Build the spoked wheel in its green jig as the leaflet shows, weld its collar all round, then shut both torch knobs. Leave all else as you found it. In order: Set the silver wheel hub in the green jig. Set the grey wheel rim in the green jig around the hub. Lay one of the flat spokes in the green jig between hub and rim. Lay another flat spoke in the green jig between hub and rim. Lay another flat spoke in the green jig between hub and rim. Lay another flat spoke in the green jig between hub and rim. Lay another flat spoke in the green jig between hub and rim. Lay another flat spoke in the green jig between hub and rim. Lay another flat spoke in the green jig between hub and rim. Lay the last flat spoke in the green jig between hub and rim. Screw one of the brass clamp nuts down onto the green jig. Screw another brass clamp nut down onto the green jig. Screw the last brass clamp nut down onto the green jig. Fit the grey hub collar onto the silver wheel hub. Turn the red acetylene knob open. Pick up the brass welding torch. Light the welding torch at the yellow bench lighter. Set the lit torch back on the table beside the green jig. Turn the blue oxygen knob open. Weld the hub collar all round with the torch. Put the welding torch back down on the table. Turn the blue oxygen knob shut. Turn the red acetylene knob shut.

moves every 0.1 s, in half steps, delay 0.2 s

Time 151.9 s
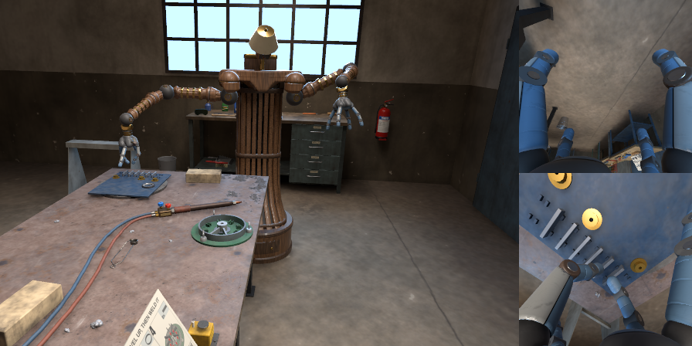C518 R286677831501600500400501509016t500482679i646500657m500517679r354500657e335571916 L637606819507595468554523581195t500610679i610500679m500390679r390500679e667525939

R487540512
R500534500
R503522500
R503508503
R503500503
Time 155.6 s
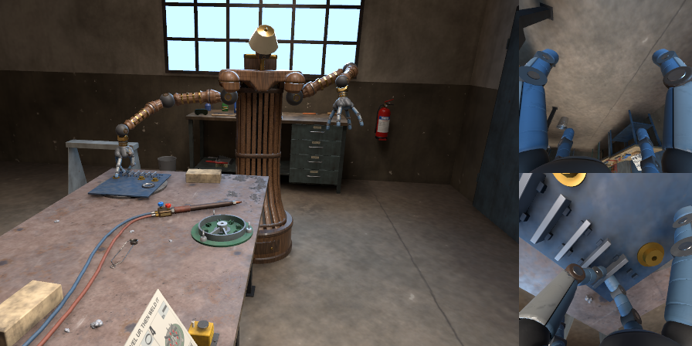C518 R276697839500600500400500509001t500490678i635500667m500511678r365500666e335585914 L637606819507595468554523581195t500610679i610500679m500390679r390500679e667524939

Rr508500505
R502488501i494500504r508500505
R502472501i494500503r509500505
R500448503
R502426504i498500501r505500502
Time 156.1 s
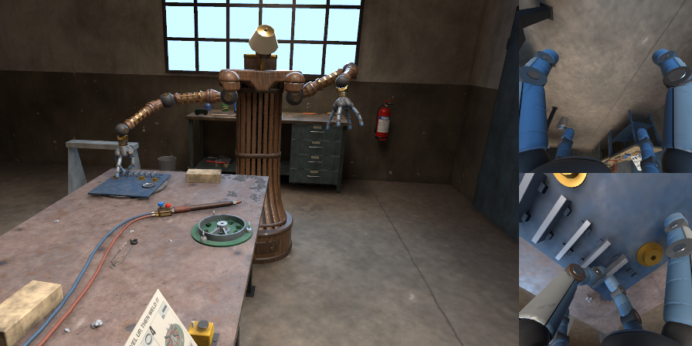C518 R276696839500600500400500509001t500490678i625500673m500511678r377500674e335584914 L637606819507595468554523581195t500610679i610500679m500390679r390500679e667524939

R503414503i497500501r504500502e496448510
R503412500e499448507
R502424501e500456506
R500446503i497500501r501500500
R502468501
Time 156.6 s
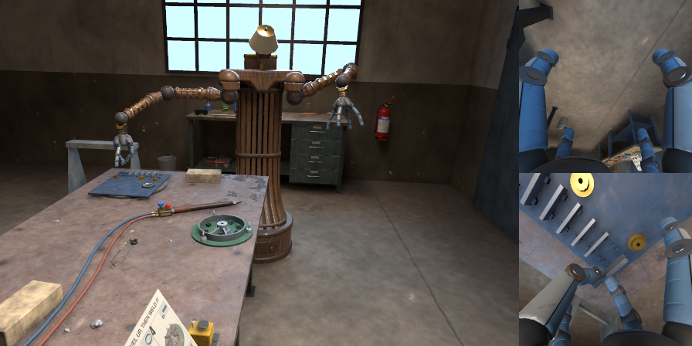C518 R276674839499600500400499509001t500490678i618500676m500511678r384500677e335570919 L637606819507595468554523581195t500610679i610500679m500390679r390500679e667524939

hold
hold
hold
hold
B500502499
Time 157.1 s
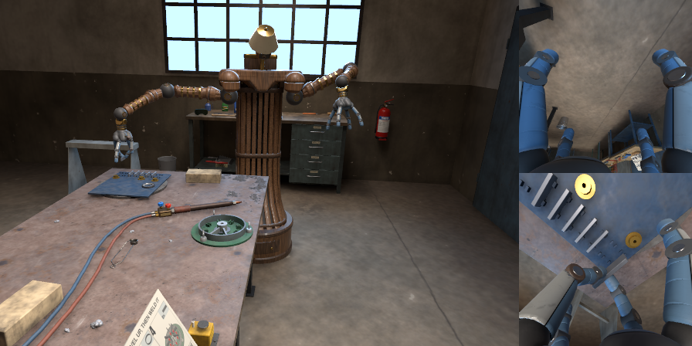C518 R276670839500600500400500509001t500490678i616500677m500511678r385500677e335568919 L637606819507595468554523581195t500610679i610500679m500390679r390500679e667524938

B502509497
B505520495
B507531493
B509540490
R506490502 B512548488
B514554486
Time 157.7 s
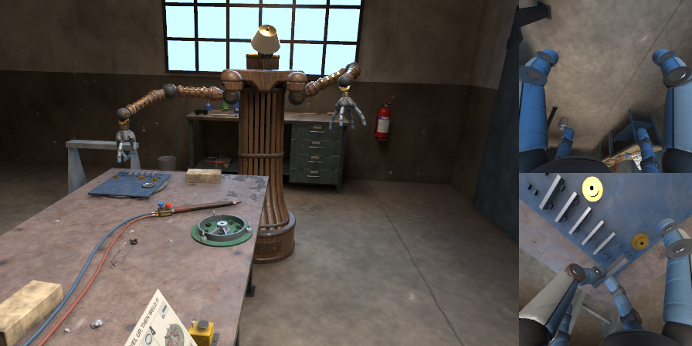C518 R282671841500600500401500511001t500490678i616500677m500511678r385500677e342568921 L643606816507595468555523580195t500610679i610500679m500390679r390500679e675524935

B514558485
B515562484
B516564483
B516563483
B515561484
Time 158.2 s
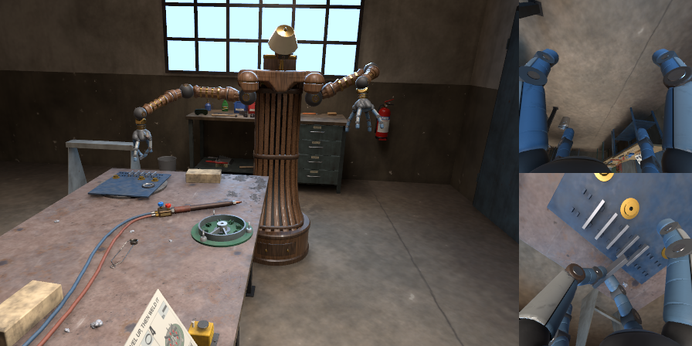C518 R308670849500600500401500516001t500490678i616500677m500511678r385500677e372568925 L667606804505595468559523577195t500610679i610500679m500390679r390500679e705524921

B514558485
B513553486
B511546488
B509538490
B507529493
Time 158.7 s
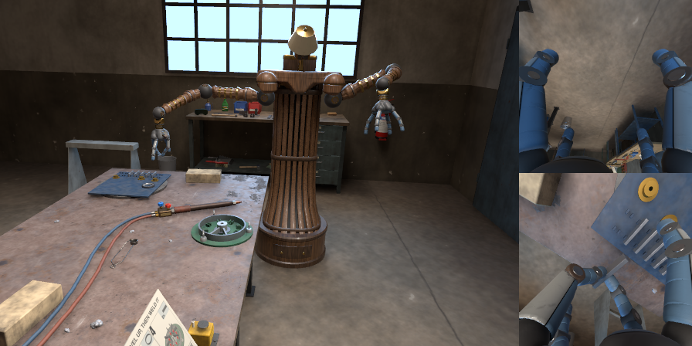C518 R339670856500600500403500523001t500490678i616500677m500511678r385500677e410568928 L694606787503595468564523573195t500610679i610500679m500390679r390500679e741524901

B504519495
B502509498
B503502499
B507501499
B513503498
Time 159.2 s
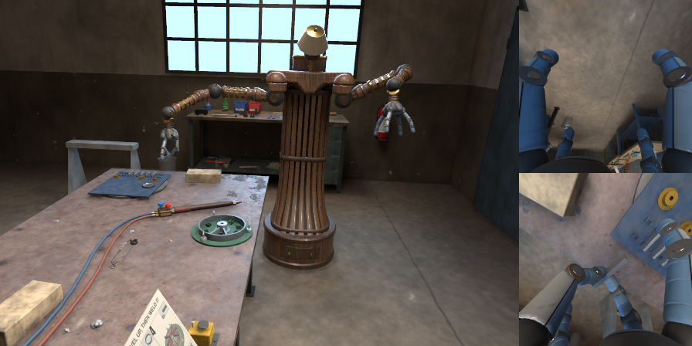C518 R349669858499600500403499525001t500490678i616500677m500511678r385500677e419568928 L703606782502595468566523572195t500610679i610500679m500390679r390500679e750524896

B520505497
R507492495500500500500 B527506496
B532508495
B537509495
B541510494
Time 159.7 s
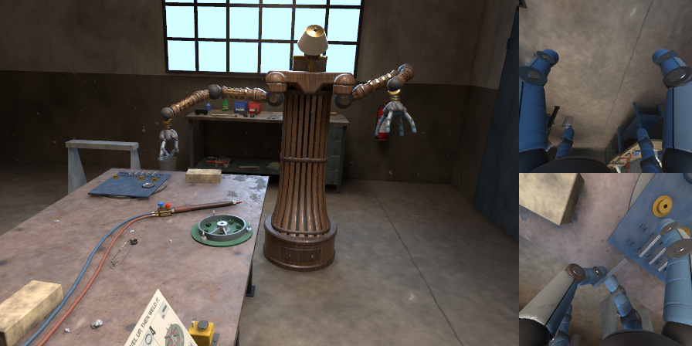C518 R349669850500600500403500526001t500490678i616500677m500511678r385500677e421568917 L702606770502595467566523571195t500610679i610500679m500390679r390500679e751524881

B545510493
B549511492
B553512492
B555513492
B557514492
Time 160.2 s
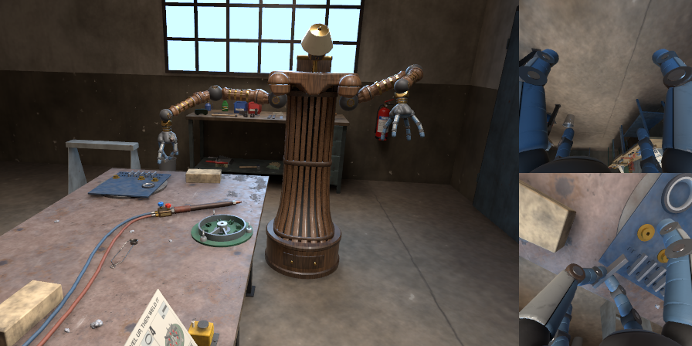C518 R351670831500600500404500528001t500490678i616500677m500511678r385500677e425568896 L702606742501595467568523569195t500610679i610500679m500390679r390500679e754524850

B559514491
B560514491
B559513491
B558513491
R502498504 B557513491
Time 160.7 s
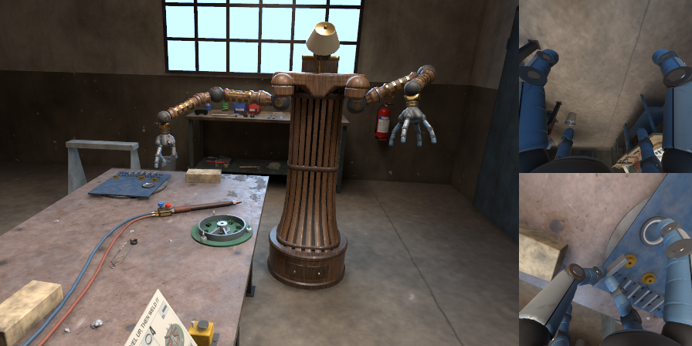C518 R354670806500600500405500531001t500490678i616500677m500511678r385500677e429568869 L702606706500595468571523567195t500610679i610500679m500390679r390500679e757524812

B556513492
B553513492
B550512492
B546511493
B541509494
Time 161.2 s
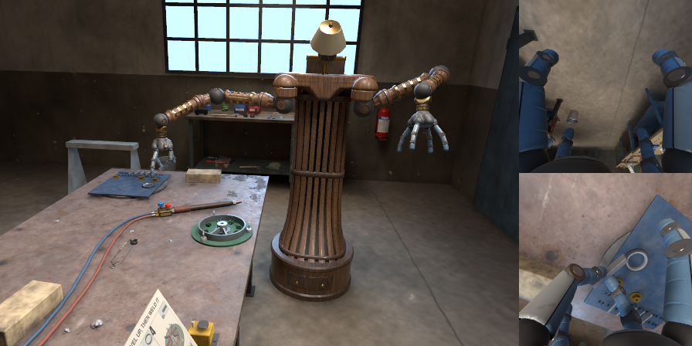C518 R355670783500600500406500535001t500490678i616500677m500511678r385500677e433568844 L699606671499595468573523565195t500610679i610500679m500390679r390500679e759524776

B536508495
B532507495
B526507496
B520505497
B514503498
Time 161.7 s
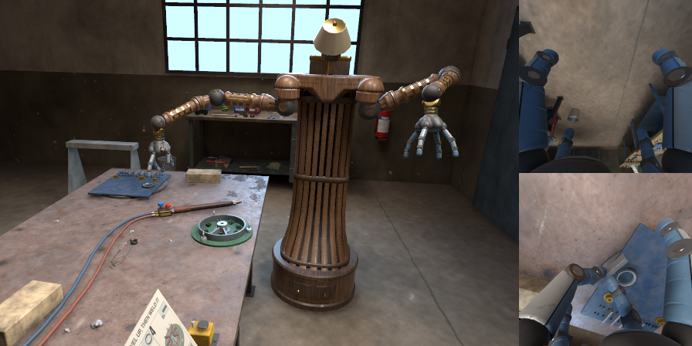C518 R355670768500600500407500536001t500490678i616500677m500511678r385500677e434568830 L697606650499595468574523563195t500610679i610500679m500390679r390500679e759524757

B508502499
hold
hold
hold
hold
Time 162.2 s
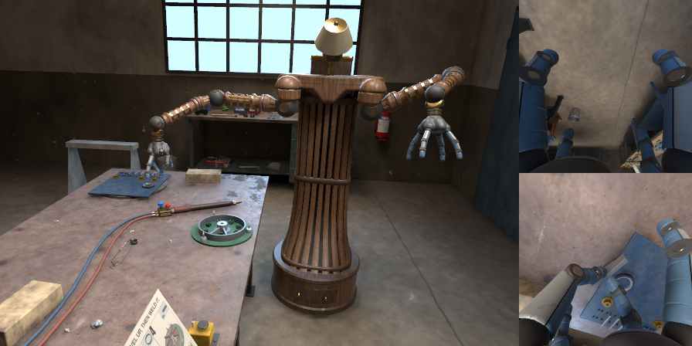C518 R356670763500600500407500537001t500490678i616500677m500511678r385500677e435568824 L697606642498595468574523563195t500610679i610500679m500390679r390500679e759524749

hold
R517498486500494500500
R535498469500488500500
R556500448500482500500
R576502428500476500500e499488492
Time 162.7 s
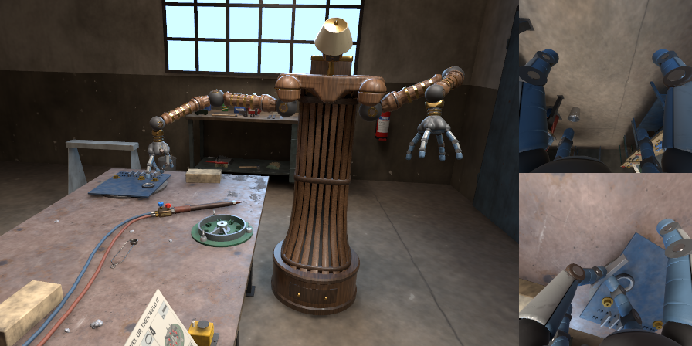C518 R357670762500600500406500535001t500490678i616500677m500511678r385500677e435568824 L697606642498595468574523563195t500610679i610500679m500390679r390500679e759524749

R586504416500470500500e496486480
R590504411500468500500e494490474
R590504411498468499500t500523484m500463471e492494467
R590504411498468499500e492496461
R592504413498470499500e491496455
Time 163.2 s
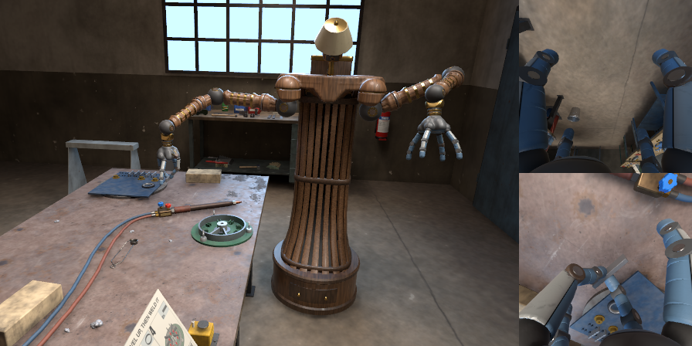C518 R376672741500600501401500512001t500490678i616500677m500511678r385500677e434565820 L697606642498595468574523563195t500610679i610500679m500390679r390500679e759524749

R592504413498470499500e491500450
R590504411498468499500e490506441
R591506410498468499500e491506434
R590506411500468500500e494504431
R592504413500468500500e496506425
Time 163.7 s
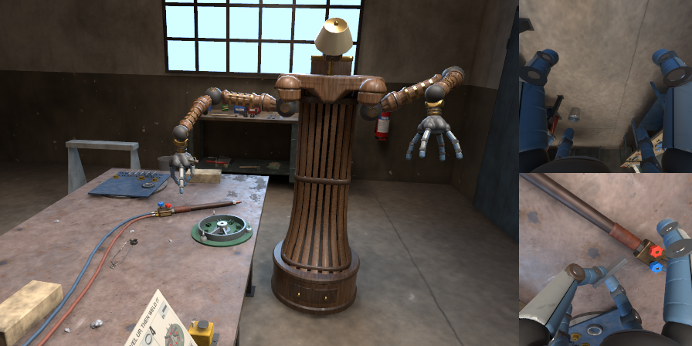C518 R401674716500600500402500482001t500490678i616500677m500511678r385500677e431564808 L697606642498595468574523563195t500610679i610500679m500390679r390500679e759524749

R592504413498470499500e497514424
R589504413498470499500e501512416
R590506411498468499500e505510412
R590506411500468500500
R590502411500470500500
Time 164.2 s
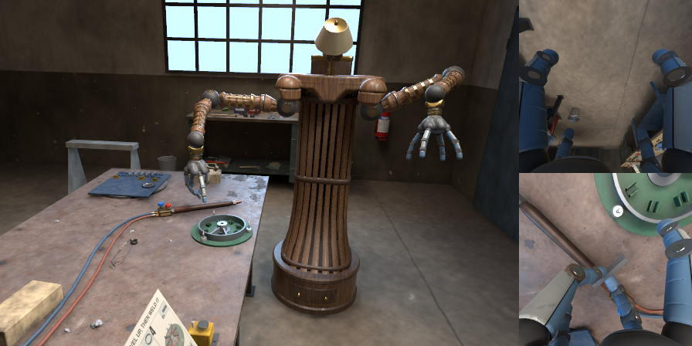C518 R425676690500600500412500453001t500490678i616500677m500511678r385500677e430566787 L697606642498595468574523563195t500610679i610500679m500390679r390500679e759524749

R592504413498468499500e519516405
R590504411497468500500e524516402
R587504411497470500500e530516401
R589506413497470500500e537520397
R587508414497470500500e541522401
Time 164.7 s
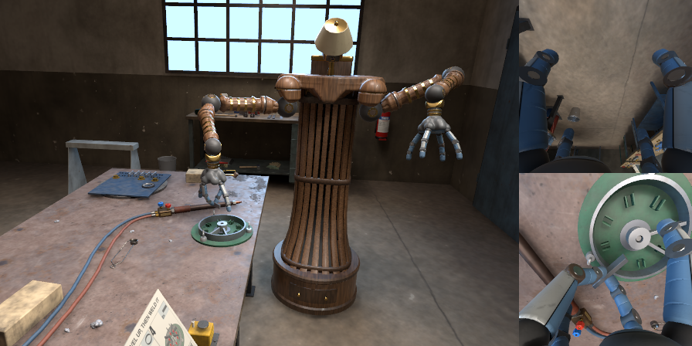C518 R449678665500600501430500428001t500490678i616500677m500511678r385500677e434570761 L697606642498595468574523563195t500610679i610500679m500390679r390500679e759524749

R580510423497472500500
R564518442500478500500
R536530468500488500500
R511540491497496500500
R499534502
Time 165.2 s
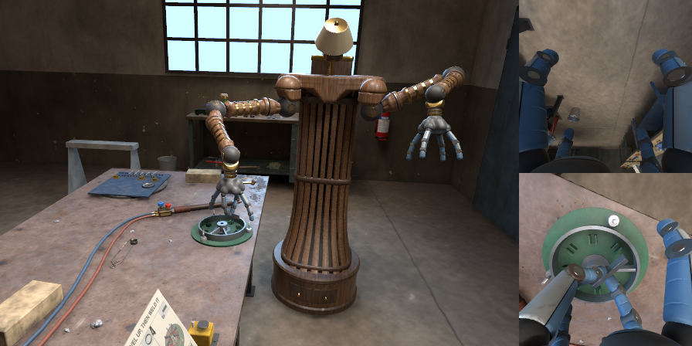C518 R471682642500600501452501413001t500490678i616500677m500511678r385500677e444576737 L697606642498595468574523563195t500610679i610500679m500390679r390500679e759524749

R497522503e506512490
R499508502
hold
hold
R500498503
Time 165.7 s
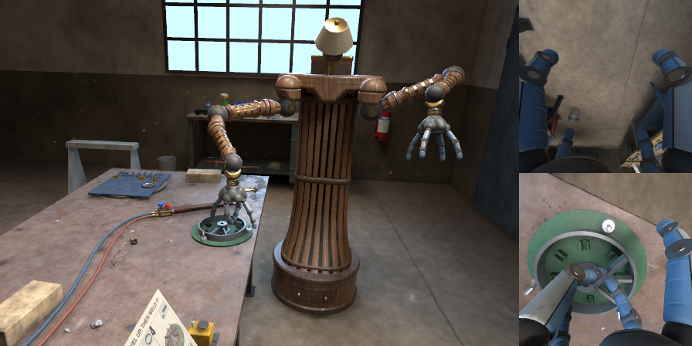C518 R472690640500600500453500412001t500490678i616500677m500511678r385500677e446580734 L697606642498595468574523563195t500610679i610500679m500390679r390500679e759524749

hold
hold
R499498504
L500498503
R497498503
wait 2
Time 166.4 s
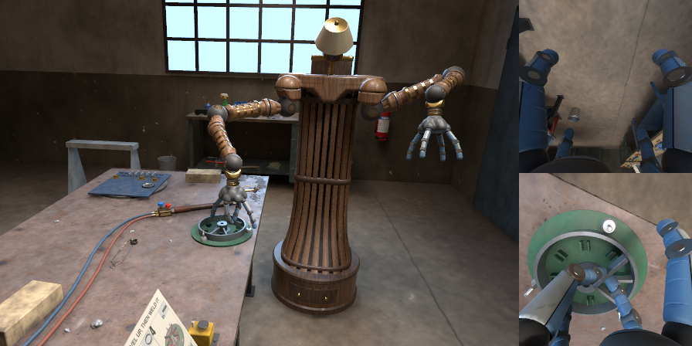C518 R472690641500600500453500412001t500490678i616500677m500511678r385500677e445580734 L697606642498595468574523563195t500610679i610500679m500390679r390500679e759524749

hold
R500510503
R499522504
R499528504
R499528502500500500500
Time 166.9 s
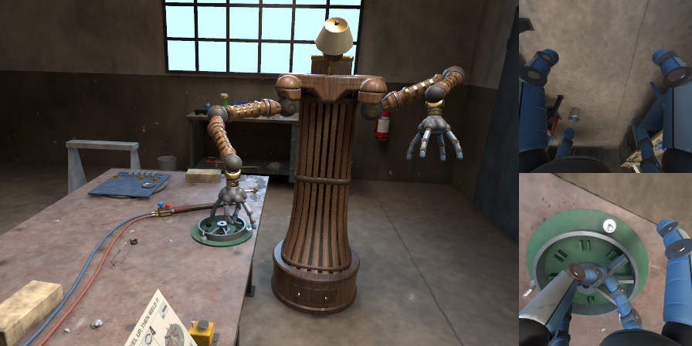C518 R472692641500600500453500412001t500490678i616500677m500511678r385500677e445581734 L697606642498595468574523563195t500610679i610500679m500390679r390500679e759524749

R499524502
R500520503
R502518501
R500516500
R499510502e506504490
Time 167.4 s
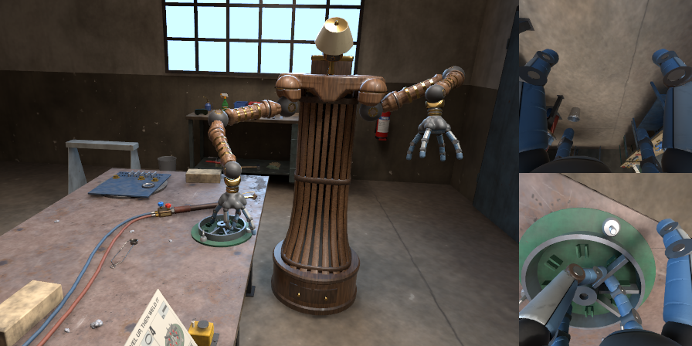C518 R472699641500600500453500412001t500490678i616500677m500511678r385500677e446586734 L697606642498595468574523563195t500610679i610500679m500390679r390500679e759524749

hold
hold
hold
Rt500518488m500471479
Rt500506496m500489494
Rt500499500m500501500
